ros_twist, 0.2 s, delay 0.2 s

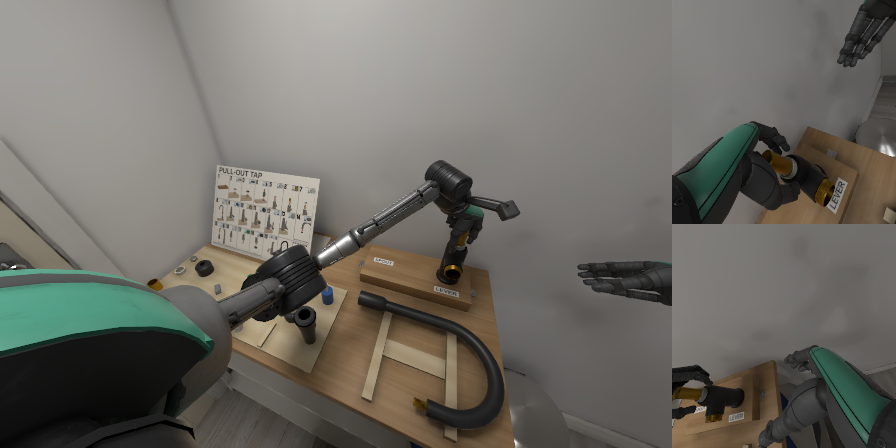R 624 -204 971, -8 86 -50, 91 -15 -40, 96, tips 15 -12 123, 21 106 124, 4 106 125, -13 107 122, -28 104 102. L 630 30 959, -1 -1 -100, -93 38 0, 47, tips 15 -16 124, 24 -77 125, 6 -79 125, -10 -41 61, -22 -40 56. Base. Head 32 31. Camera 119 48 1339, 67 46 -59, 53 -84 -5

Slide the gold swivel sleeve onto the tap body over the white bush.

right_twist: {linear: {x: 0.000, y: 0.000, z: 0.000}, angular: {x: 0.00, y: 0.00, z: 0.00}}
right_gripper: {position: 0.096}
right_thumb: {thumb_x: 0.000, thumb_y: 0.000, thumb_z: 0.000}
right_index: {index_x: 0.000, index_y: 0.000, index_z: 0.000}
right_middle: {middle_x: 0.000, middle_y: 0.000, middle_z: 0.000}
right_ring: {ring_x: 0.000, ring_y: 0.000, ring_z: 0.000}
right_little: {little_x: 0.000, little_y: 0.000, little_z: 0.000}
left_twist: {linear: {x: -0.002, y: 0.004, z: 0.013}, angular: {x: 0.00, y: 0.00, z: 0.00}}
left_gripper: {position: 0.046}
left_thumb: {thumb_x: 0.000, thumb_y: 0.000, thumb_z: 0.000}
left_index: {index_x: 0.000, index_y: 0.000, index_z: 0.000}
left_middle: {middle_x: 0.000, middle_y: 0.000, middle_z: 0.000}
left_ring: {ring_x: 0.000, ring_y: 0.000, ring_z: 0.008}
left_little: {little_x: -0.001, little_y: 0.000, little_z: 0.005}
cmd_vel: {linear: {x: 0.000, y: 0.000}, angular: {z: 0.00}}
head: {pan: 0.00, tilt: 0.00}
